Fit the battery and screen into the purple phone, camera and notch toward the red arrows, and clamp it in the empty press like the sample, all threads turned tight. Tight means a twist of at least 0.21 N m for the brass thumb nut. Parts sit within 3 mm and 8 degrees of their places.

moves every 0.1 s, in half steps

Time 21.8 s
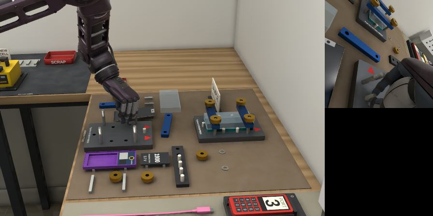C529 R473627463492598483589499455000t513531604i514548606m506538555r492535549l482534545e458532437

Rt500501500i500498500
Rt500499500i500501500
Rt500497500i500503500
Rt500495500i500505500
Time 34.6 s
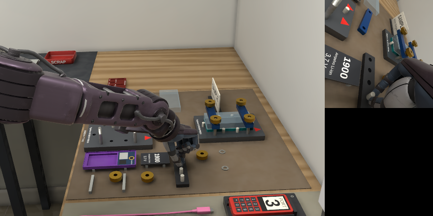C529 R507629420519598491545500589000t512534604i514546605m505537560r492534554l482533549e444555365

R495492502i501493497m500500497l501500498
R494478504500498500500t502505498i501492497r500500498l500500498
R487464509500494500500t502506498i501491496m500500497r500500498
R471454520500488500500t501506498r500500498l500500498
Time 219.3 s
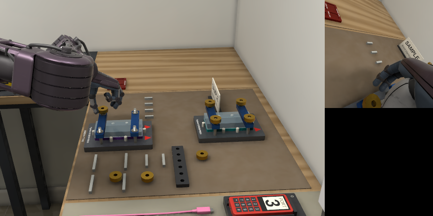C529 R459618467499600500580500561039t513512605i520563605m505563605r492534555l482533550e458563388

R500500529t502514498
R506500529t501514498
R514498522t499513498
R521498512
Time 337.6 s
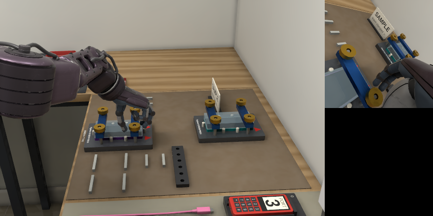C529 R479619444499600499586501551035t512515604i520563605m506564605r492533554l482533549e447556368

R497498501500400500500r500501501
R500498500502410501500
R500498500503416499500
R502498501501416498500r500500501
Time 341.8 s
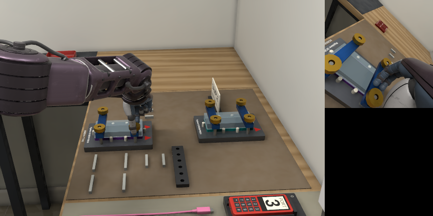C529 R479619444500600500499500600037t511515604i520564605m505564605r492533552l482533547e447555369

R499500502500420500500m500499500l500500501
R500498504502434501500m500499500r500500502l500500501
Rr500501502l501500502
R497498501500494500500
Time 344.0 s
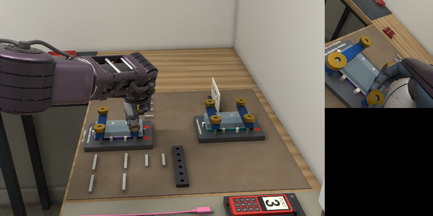C529 R479619444500600499492501600018t508524604i521552604m506557606r492534550l482533546e448555370

R502500501500560500500t509529488r500501498l500500498
R504498502501560498500t511528488r500501498l500501498
R503498504501556498500
R505498503501538498500t516528488m501481491r500501499
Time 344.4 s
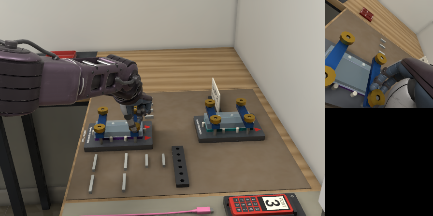C529 R479619444500600500529500596016t503525603i521552604m503556605r492535548l482534543e445553366

Rt517528488i496486495m501482492r500501499l500501499
Rt518529487m501483492
hold
Rt517528488m500484493
Rt509514496i499493498m499492497
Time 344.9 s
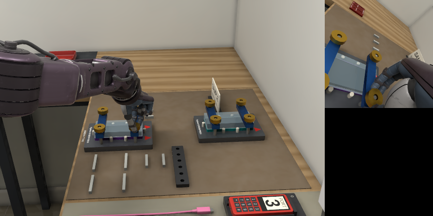C529 R479619444500600500535500594017t505525603i520553605m506555605r492535547l482535543e445553366

Rt499500500i500499500m499500500
Rt499498500i500502500m499502500
Rt500496500i500504500m499504500
Rt504490501i500510500m499509500r500500501l500499502
Rt507490501i500511500m500509500r500499503l500498505
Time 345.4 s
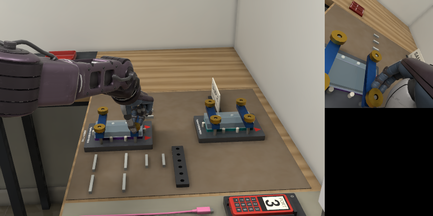C529 R479619444500600500536500593027t505520603i521558605m505560605r492535547l482535543e445553366

Rt507494501i499506500m500504500l500499504
Rt505499500r500499505
Rr500499504l501500501
Rr500499504l501500501
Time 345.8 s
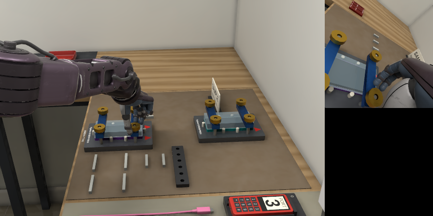C529 R479619444500600500536500593038t511514604i520565605m505565605r492534553l482533547e444553366

Rr500500502l500500501
Rr500500502l500500501
Rl500500501
Rt501500501l500500501
Rl500500501
R497500501500494500500t501501500m500499500l500500501
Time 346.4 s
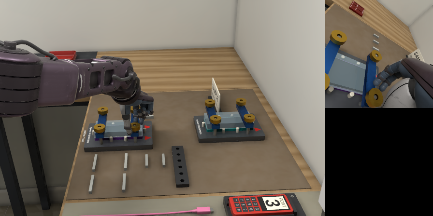C529 R479619444500600500536500593038t512514605i520565605m505564605r492534555l482533549e445553366

R497500501498466499500t501507499i500497500m500496499r500500499
R498500499498438499500t500501500i500499500m500499500r499500500
R500498500500416500500i500499500
R499498502502400501500r500500501
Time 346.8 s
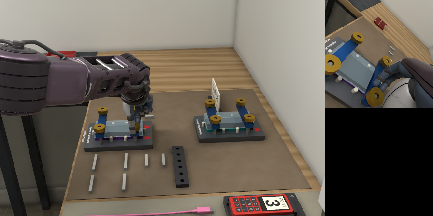C529 R479619443500600499496501600034t513516605i520563605m505563605r491534555l482533550e447554368

R496496503502404501500
R496496503502438501500
R497498501
hold
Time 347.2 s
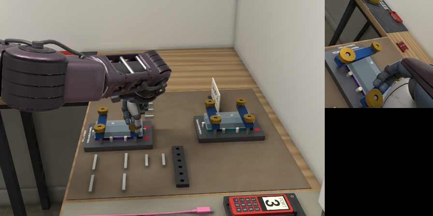C529 R479619444500600500461500592035t513516605i520563605m505563605r492534556l482533550e451556374

Rt500506500i500495500m500495500
hold
Rt500506500i500495500m500495500
Rt500505500i500495500m500495500
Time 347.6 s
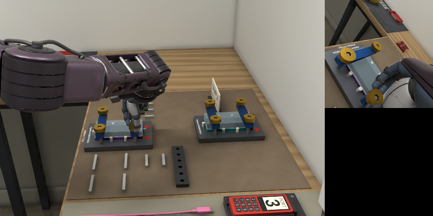C529 R479619444500600500461500592024t513521605i520558605m505558605r492534556l482533550e451556374

Rt500505500i500495500m500495500
Rt500500499i500495500m500499500
Rt500504499i500498500m500497499
Rt501517495i499493498m500491497r500500498l501500499
Rt503528489i498488495m500486494l501500498
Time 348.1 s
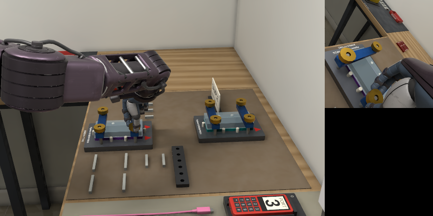C529 R479619444500600500461500592019t513523604i520554605m505556606r492534555l482533549e451556374

Rt503529488i498487495m500486493r500500497
R499498502500506500500t503528489m499485494l500500498
R499498502500526500500m499485494r500500498l500500498
R498498504500546500500r500500498
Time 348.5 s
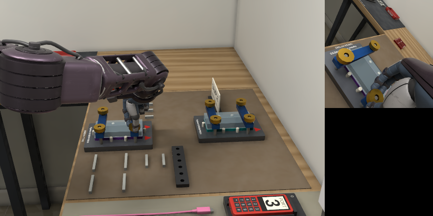C529 R479619444499600500466500594018t512524604i520553605m505557606r492533553l482533547e450556373

R498498504501558498500t504530487i498487495m499483493r500500498l500500498
R501498503501558498500t506532486i498486495m499482492r500500498
R503498504498560499500t509532485i498487495r500500498l500501498
R503500504498560499500i497488496m499480491r500500498
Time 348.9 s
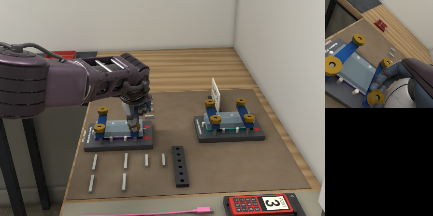C529 R479619444500600499503501600017t507525604i521551604m505558606r492533550l482534545e446555368

R503500504500560500500
R503498504501552498500t515531486r500501498l500501499
R505498503501534498500
Rt521531486
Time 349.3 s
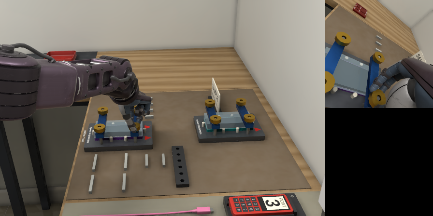C529 R478619444500600500534500594015t501526603i521549604m504558606r492534548l482535543e444555365

Rt523532485m500479490r500501499l500500499
hold
Rt521528489i497492496m500482492
Rt510512498i499497499m500492498
Rt500499500i500501500m500501500r500499501l500500501
Rt500497500i500503500m500503500
Rt500495500i500505500m500504500
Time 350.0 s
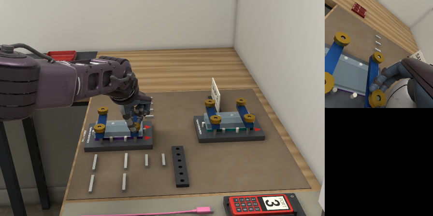C529 R478619444500600500535500594017t500525603i522550604m504559606r492534548l481535543e444555365

Rt506488501i500513501m500510499r500500503l501499502
Rt509490501i498513500m500506499r500499503l500499502
Rt509494501i498511500m501501499r500500505l501498503
Rt506499501i498503501l501498503
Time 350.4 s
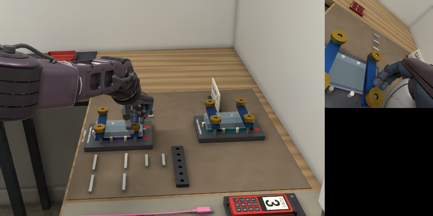C529 R479619444500600500536500593039t508514604i520565605m505567605r492533551l482534546e444555365

Rt504501500i500499500
Rt502501500i500498500r500500502
Rl500500501
Rt501500500r500500502l500500501
Rl500500501
Rl500500501
hold
R496494503500498500500t500502500m500499500l500501501
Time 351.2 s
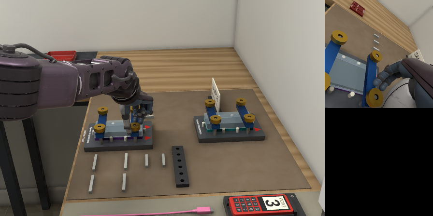C529 R479619444500600500536500593037t513515604i520564605m505565605r492534556l482532549e444555365

R493478501500492500500t500508499i500497500m500496499r499500499l500501500
R488468501500484500500t500502500i500499500m500499500r499500500l500500501
R480470500500472500500t500499500
R476480500500464500500e496492498
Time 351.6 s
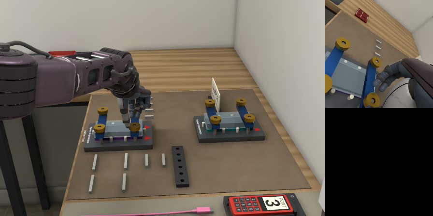C529 R477614444500600500526500596032t513518604i520563605m505563605r491534555l482533550e443554365

R473488501500460500500e499492502
R473492501500460500500
R471496500499460502500
R472496498500460500500
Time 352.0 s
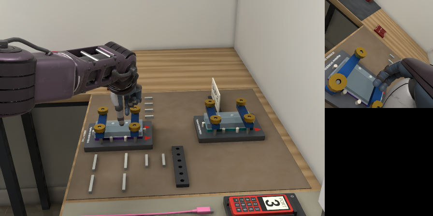C529 R472613444500600500500500600034t513516604i520563605m505563605r491534556l482532550e443553365

R472498498500458500500
R474500499500458500500
R473500501500460500500
R473502501500460500500
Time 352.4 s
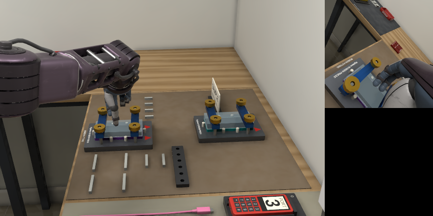C529 R467613443500600500473500596034t513516604i520563605m505563605r491534556l482532550e445553366

R471504500500460500500
R472504498499460502500
R474504499499460502500
R473506501500460500500e515498516
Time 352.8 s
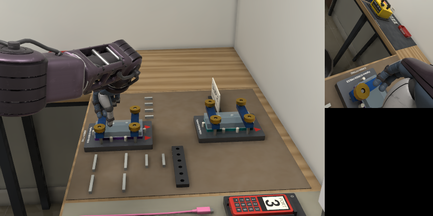C529 R462613443500600500449500586034t513516604i520563605m505563605r491534556l482532550e447554368

R473510501500460500500
R478510501500468500500
R487508500500480500500
hold
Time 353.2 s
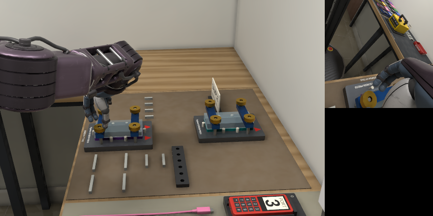C529 R459615443500600500432500573034t513516604i520563605m505563605r491534556l482532550e449554371

hold
hold
R497506501
R499514502
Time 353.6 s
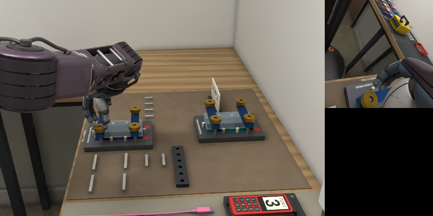C529 R458616443500600500431500573034t513516604i520563605m505563605r491534556l482532550e449555371

R499518502498500499500
R499516502
hold
R497504501
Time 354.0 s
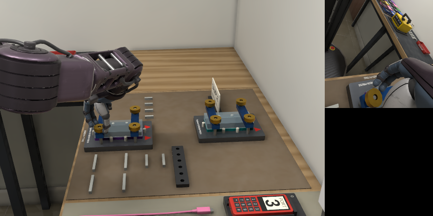C529 R459619443500600500431501572034t513516604i520563605m505563605r491534556l482532550e449556372

hold
Rt500504500i500496500m500495500
hold
Ri500496500m500495500
Rt500503500i500496500m500495500
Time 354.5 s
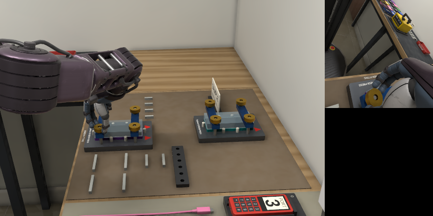C529 R458619443500600500431501573028t513519604i520560605m505559605r491534556l482532550e449556372

Rt500503500i500496500m500495500
Rt500503500i500496500m500499500
Rt500499500i500496500m500501499
Rt501510498i499496499m500494498r500500499l500500499
Rt502522493i498491497m499488495r500500497l501500498
Rt502522493i498490497m499487496
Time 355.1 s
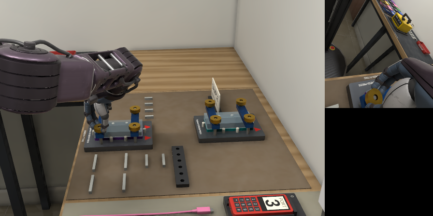C529 R458619443500600500431501573021t513522604i520556605m505556605r491534555l482532549e449556372

R499500502500522500500t502522493i499489497l501500498
R499500502500562500500t502521493r500500498l501500498
R497500501500594500500r500500498
R497500501500608500500t503523492i498488496m500489496r500500498l500500498
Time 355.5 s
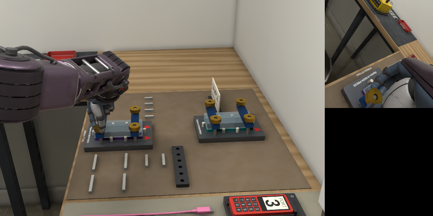C529 R458619443500600499466501594019t512523604i521555605m504555605r491533552l483533547e445556366

R497500501500606500500t504525490i497487495m500487494r500500498l500500498
R499500502500602500500t505528488i497485494m500486493r500500498
R497500501500596500500t505529487m500485493r500500498l500501498
R496500503500596500500r500501498
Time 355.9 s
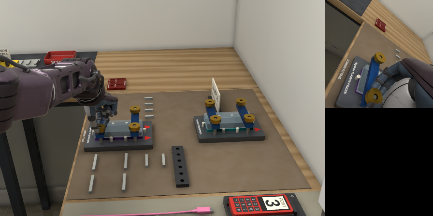C529 R458619443500600499531501595018t512524604i520555605m505555605r492533549l482533544e438556359

R496500503500594500500i498484495
R498500504501568498500
R498500504501534498500
R499500502500510500500i497485494r500501499l500501499
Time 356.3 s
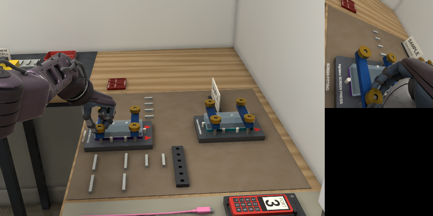C529 R458619443500600500564500577018t510523604i521554605m505555605r492534548l482534544e438558360

Rt506527489i497486495m500486494
Rt507528488
Rt504516495i499492497m500492497
Rt500502500i500499500m500499500
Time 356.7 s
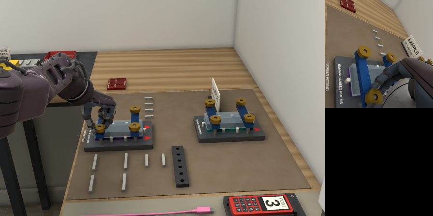C529 R458619443500600500565500576019t511523604i520555605m505555605r492535548l482535543e439558360

Rt499498500i500502500m499502500r500499501l500499501
Rt499497500i500504500m500504500
Rt500493500i500508500m500508500r500500502
R499500502t501493500m500508500r500500503l500500503
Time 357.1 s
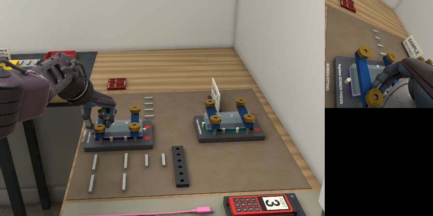C529 R458619443499600500565500576031t510518604i520561605m505561605r492534549l482534544e439558360

Rt502496500i500504500m500504500r500499503
Rr500498503l501499505
R499500502500484500500r500499503
R497500501500450500500r500500502
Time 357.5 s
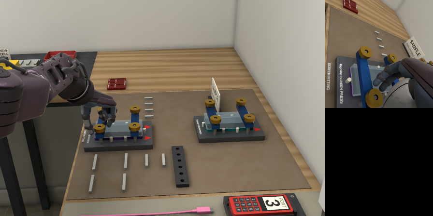C529 R458619443499600500560501580036t512515604i520563605m505564605r492533553l482533549e438558360

R498500499500420500500
R500498500500408500500r500501501l500500501
R502498501500406500500
R499498502500400500500
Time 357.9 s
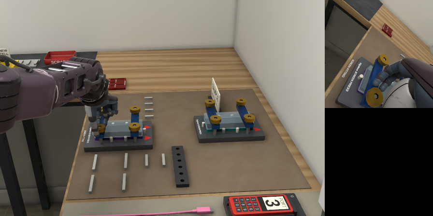C529 R458619443499600498505502600036t512515604i520563605m505564605r492533554l482533550e438556360

R497498501502392501500r500500501
R496498503502402501500
R496498505504440502500
R496498503
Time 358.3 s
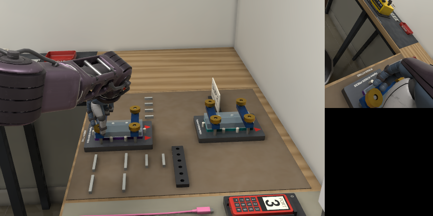C529 R458619443499600500455500589036t512515604i520563605m505564605r492533555l482533550e445557366

hold
Rt500505500i500495500m500495500
hold
R499500502i500495500m500495500
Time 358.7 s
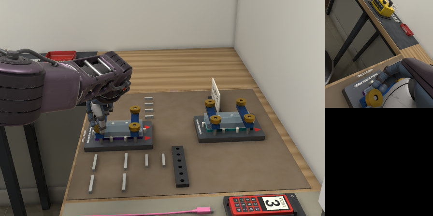C529 R458619443499600500454500589028t512519604i520559605m505559605r492533555l482533550e445557366

Rt500504500i500495500m500495500
Ri500495500m500495500
Rt500503500i500495500m500495500
Rt500499500m500500499
Rt501510498i499496499m500495498r500501499l500500499
Rt502522492i498490496m500489495r500500498l500500498
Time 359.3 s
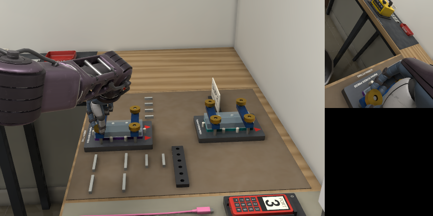C529 R458619443499600500454500589022t512521604i520554606m505556605r492534555l482533550e445557366

Rt503527490i498488495m500486494r500500497l501500498
R499500502499510497500t502521493i498490497m500489496l501500498
R499500502498530499500t502519494r500500498l501501498
R499498502500550500500t502520493r500500498
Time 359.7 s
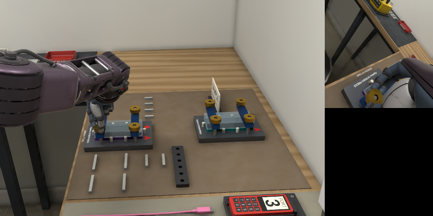C529 R458619443500600500458500591019t513523604i520554605m506556605r492534552l483533548e444557365

R499500502500558500500r500500498l500500498
R499500502501550498500t503521492i498490496m499488495r500500498l500500498
R499500502500530500500t503523492i498489496m499487495r500500498
Rr500500498l500500498
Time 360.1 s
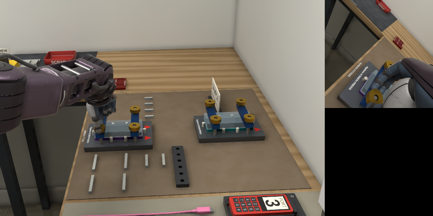C529 R458619443500600500492500600019t512523604i520554605m505556605r492533550l482533545e440557361

Rt504524491i498488496m499486494r500501498l500501498
Rt505527488i498487495m499485493
R502500501500502500500t505529488i498486495m499484493
R502500501498520499500r499501499l500501499
